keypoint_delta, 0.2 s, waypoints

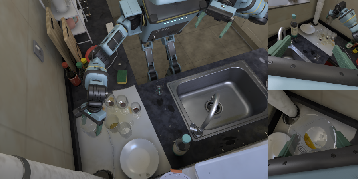R -276 793 256, -31 84 -45, -82 0 57, 82. L 291 576 630, -59 37 -72, -78 -1 63, 110. Camera 1814, -7 86 50, 100 8 0

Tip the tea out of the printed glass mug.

R510497503496500505510500491 L500500500
